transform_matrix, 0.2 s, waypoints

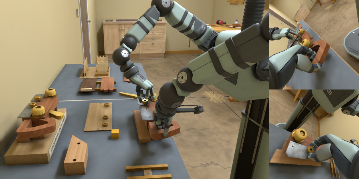R 431 -81 965, 0 0 -100, -81 59 0, 16, tips 11 25 104, 21 55 105, 5 52 104, -8 34 52. L 420 117 936, 0 1 -100, 9 100 1, 18, tips 12 -24 104, 20 -56 106, 5 -53 106, -8 -36 47. Base. Camera 675 746 1357, -22 -90 -37, -97 24 0
right matrix: -0.591 -0.806 0.002 0.431 -0.806 0.591 0.002 -0.081 -0.003 -0.001 -1.000 0.965; gripper: 0.016; thumb: 0.011 0.025 0.104; index: 0.021 0.055 0.105; middle: 0.005 0.052 0.104; ring: -0.008 0.034 0.052
left matrix: -0.996 0.089 0.001 0.420 0.089 0.996 0.007 0.117 0.000 0.007 -1.000 0.936; gripper: 0.018; thumb: 0.012 -0.024 0.104; index: 0.020 -0.056 0.106; middle: 0.005 -0.053 0.106; ring: -0.008 -0.036 0.047
base: 0.000 0.000 0.000

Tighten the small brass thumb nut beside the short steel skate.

right matrix: -0.915 -0.404 0.002 0.430 -0.404 0.915 0.000 -0.080 -0.002 -0.001 -1.000 0.966; gripper: 0.001; thumb: 0.015 0.039 0.099; index: 0.019 0.047 0.103; middle: 0.005 0.047 0.102; ring: -0.008 0.034 0.050
left matrix: -0.996 0.091 0.001 0.419 0.091 0.996 0.007 0.117 0.000 0.007 -1.000 0.936; gripper: 0.003; thumb: 0.013 -0.045 0.097; index: 0.019 -0.046 0.103; middle: 0.005 -0.044 0.101
